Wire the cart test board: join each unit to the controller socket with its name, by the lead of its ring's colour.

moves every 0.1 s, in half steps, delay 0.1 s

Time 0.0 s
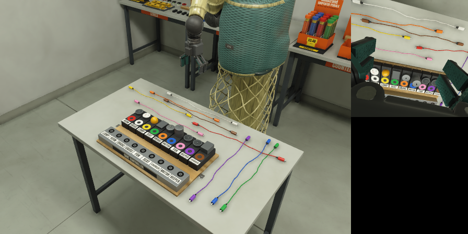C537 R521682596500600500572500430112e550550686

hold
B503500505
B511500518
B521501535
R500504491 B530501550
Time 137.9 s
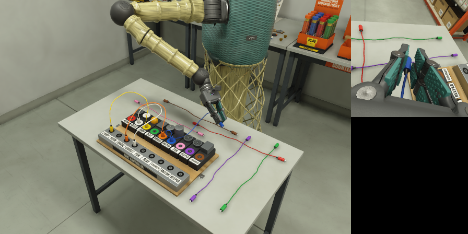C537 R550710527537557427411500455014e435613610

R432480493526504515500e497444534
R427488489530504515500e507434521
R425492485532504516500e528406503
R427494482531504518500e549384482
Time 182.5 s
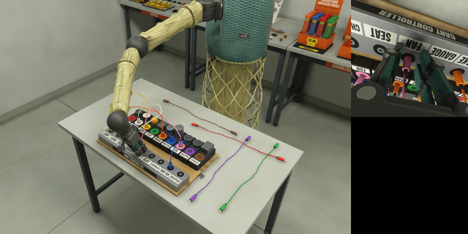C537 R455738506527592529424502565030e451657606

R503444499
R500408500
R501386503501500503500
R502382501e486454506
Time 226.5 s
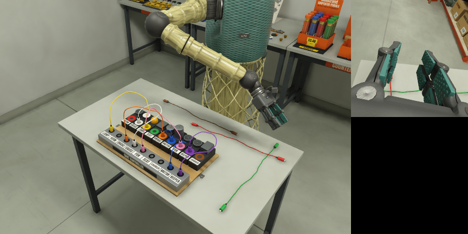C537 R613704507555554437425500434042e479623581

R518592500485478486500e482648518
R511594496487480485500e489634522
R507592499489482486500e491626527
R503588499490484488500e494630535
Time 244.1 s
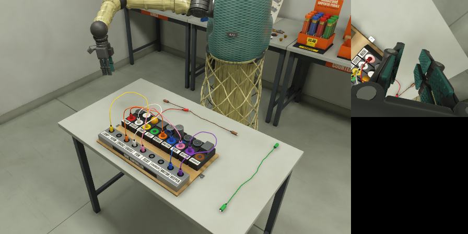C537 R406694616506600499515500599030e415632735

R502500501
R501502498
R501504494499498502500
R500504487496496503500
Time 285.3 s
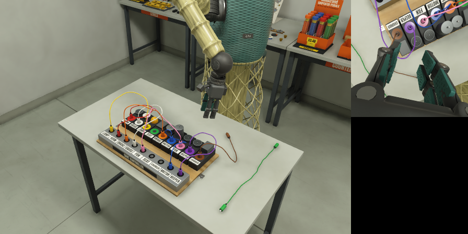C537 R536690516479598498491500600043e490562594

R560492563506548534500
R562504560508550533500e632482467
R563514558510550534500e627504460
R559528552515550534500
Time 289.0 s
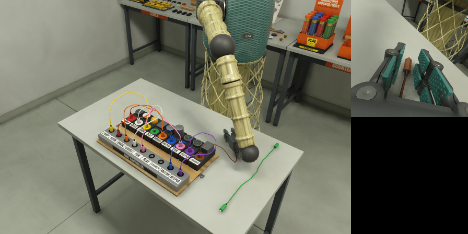C537 R568749544479530593597499522028e551636557

R501508507
R500508509
R501508507
R500500500
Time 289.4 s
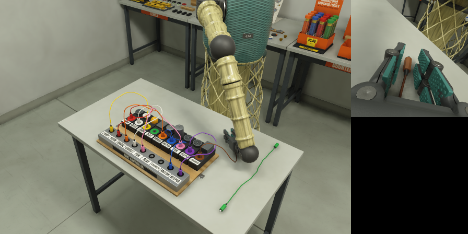C537 R568751545479531593597500523028e551637557

hold
hold
hold
hold
hold
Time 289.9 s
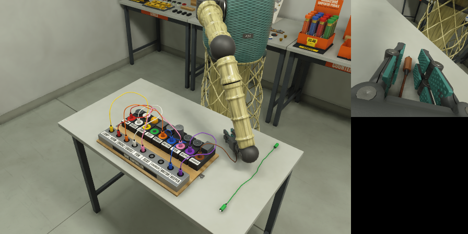C537 R568751545479531593597500523027e551637557

R502498501
R502498501500500500473
hold
R500498500
hold
R500492500
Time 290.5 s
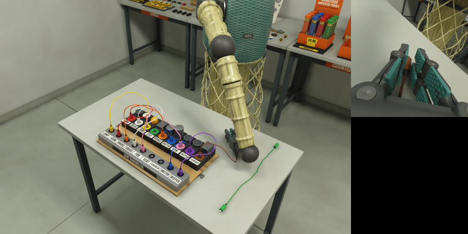C537 R568750545479530593597500523015e551637557

R500456500
R500424500
R500440500
R501478503
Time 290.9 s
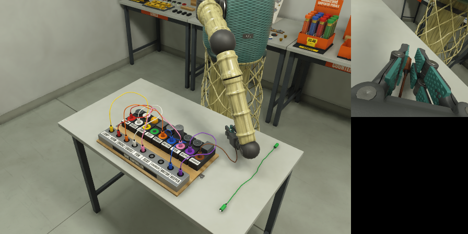C537 R568742545479531593597500523014e551628557

R500498500
hold
hold
hold
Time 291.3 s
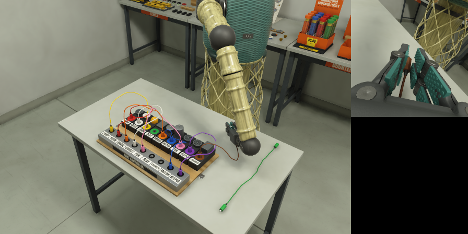C537 R568739544479530593597500523014e550626558

R502500501
R502502501
hold
hold
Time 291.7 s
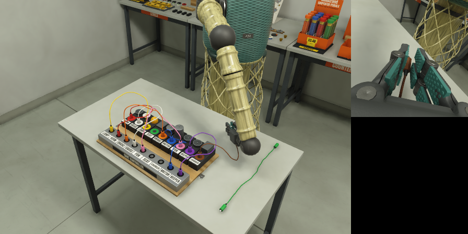C537 R568739545479531593597500523014e550626558

hold
hold
hold
R502462501496496500500
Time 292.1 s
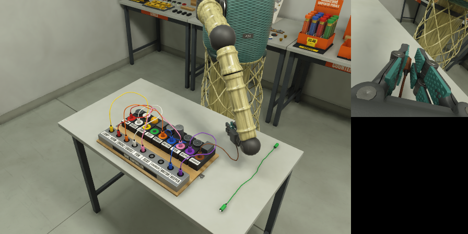C537 R568739545479531593597500523014e550626558

R499422502490490497500
R496392498482484496500e493374519
R490382497480478495500
R479380488478474491500
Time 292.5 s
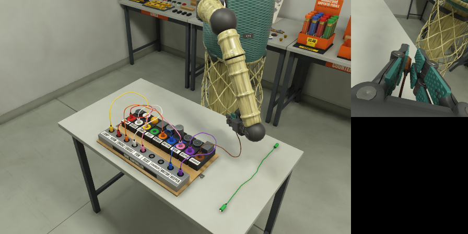C537 R567722545471540587595500531014e550609560

R466386479476470490500
R450396471475468488500
R438410467474466485500e454390553
R426430461473464482500
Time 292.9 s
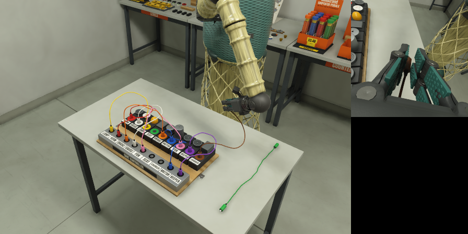C537 R558699540458557570586500552014e547580569

R416448454472462480500
R410464451473462478500
R410476451475462474500e405450547
R406486451476462472500e389464548
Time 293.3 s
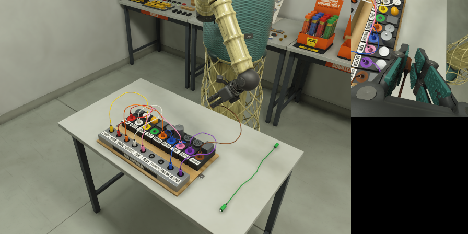C537 R540689530453576544568499573014e532562580

R403492452478462471500e382476549
R402494450479462470500e375492550
R405496449482462469500e368506551
R404498450485462468500e363522551
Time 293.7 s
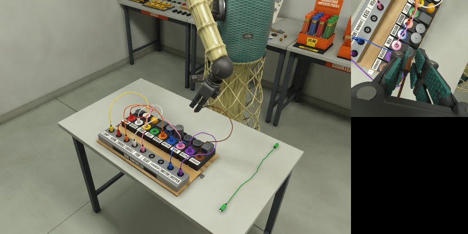C537 R520686519463591519544499590014e507557591

R403500448487464467500e364540549
R402502445491466469500e371558545
R400506444494466468500
R401512442494466468500
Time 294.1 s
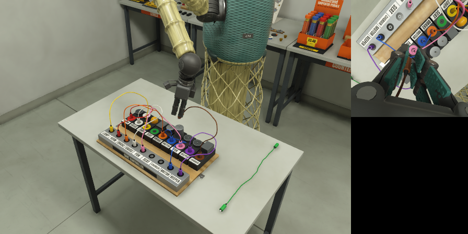C537 R499687508483598504518499598014e478565601

R404520442495468469500
R408532441499470470500
R412548443501470471500
R421570448501470471500
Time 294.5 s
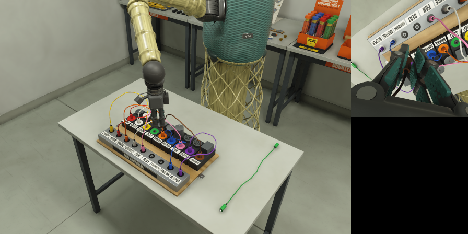C537 R478692495506600502493498600014e460584603

R436588457502472474500e507596450
R462608472503476477500e523590444
R489618486503478479500e525596445
R513618500504484487500e522584460
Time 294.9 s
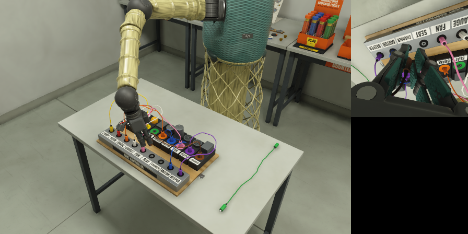C537 R466712487525597508473499596014e460606594

R530606508502490492500
R544572515
R550538520
R535510515500500500500
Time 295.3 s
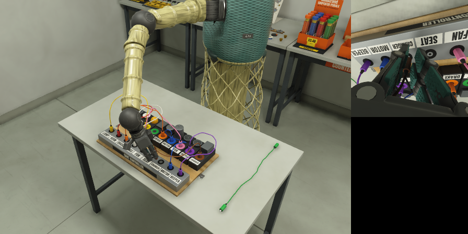C537 R473731488529595511466500594014e463619588

hold
hold
hold
hold
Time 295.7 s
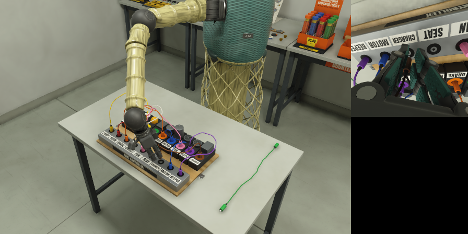C537 R476732490529595511466499594014e463618588

hold
R504496500
R505498498
hold
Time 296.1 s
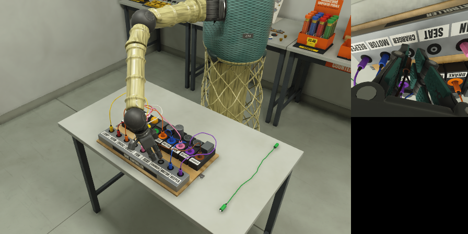C537 R476732490529595511466499594014e463618588

hold
hold
hold
hold
R501506503
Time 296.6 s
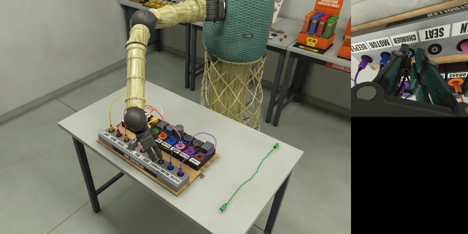C537 R476732489529595511466499594014e463618588

R503512504
R503514504
R502510501
R502508501502500501500
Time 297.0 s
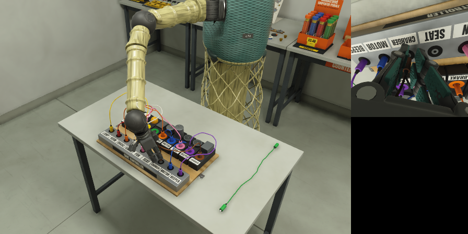C537 R476735490529595511466499594014e463619587

R502508501
R502508501
R500506500
R499508502
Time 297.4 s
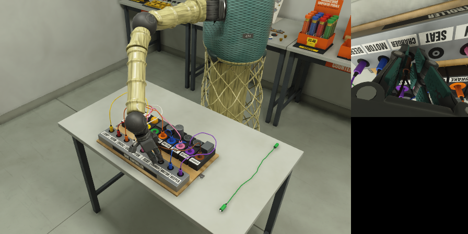C537 R476736490530595512466499594014e464621587

R499508502
R499508502
hold
hold
R499514502
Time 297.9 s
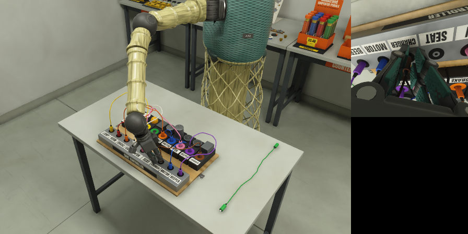C537 R476737490530595512466499594014e464621586

R501522503
R501524503
R499522502
R501520503
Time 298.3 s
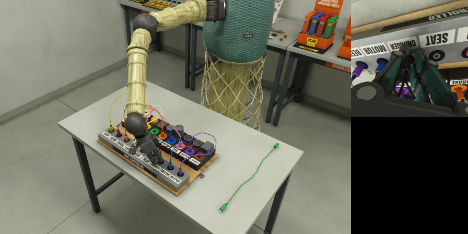C537 R476738490530595512466499594014e465623586

hold
R501510503
R501500503
R501498503
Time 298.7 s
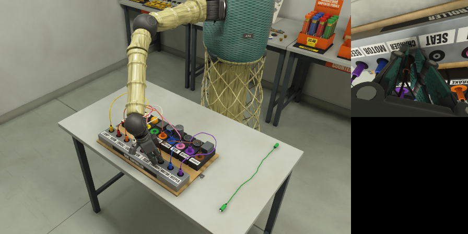C537 R476738490530595512467499594014e465623586

hold
hold
hold
hold
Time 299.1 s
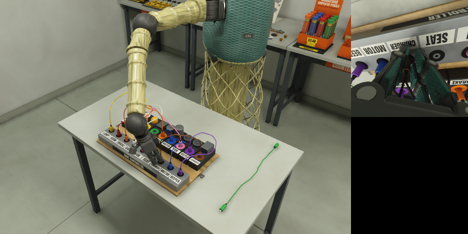C537 R476738490529595512467499594014e465622586

hold
hold
hold
hold
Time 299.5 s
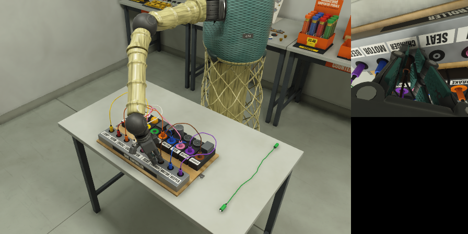C537 R476738490529595512467499594014e465622586

hold
hold
hold
hold
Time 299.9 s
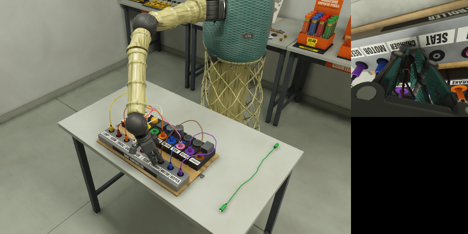C537 R476738490529595512467499594014e465622586

hold
hold
hold
R501498503502500501515
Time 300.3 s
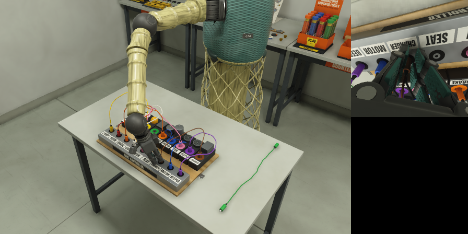C537 R476738490529595512467499594014e465622586

hold
hold
hold
R501486498
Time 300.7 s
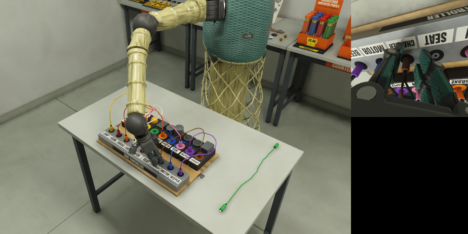C537 R476738490529595512467498594030e465622586

R501452498499500502500
R505414498497498505500
R513386495495494515500
R524376487491492522500e513402515
